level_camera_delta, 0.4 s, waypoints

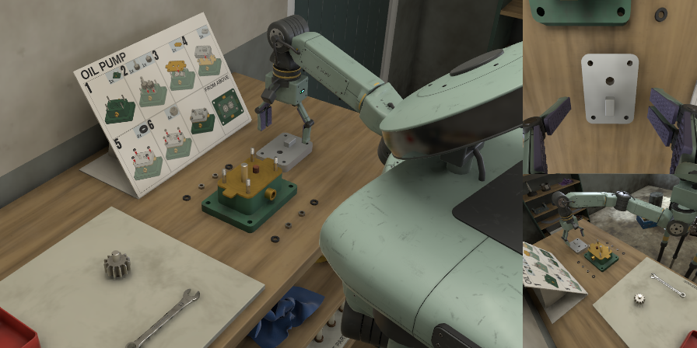R 63 781 1291, 0 100 0, -82 0 58, 104. Base. Camera 848, 1 57 82, 100 -1 0

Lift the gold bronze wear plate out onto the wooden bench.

R490440470500501501499 B500500500
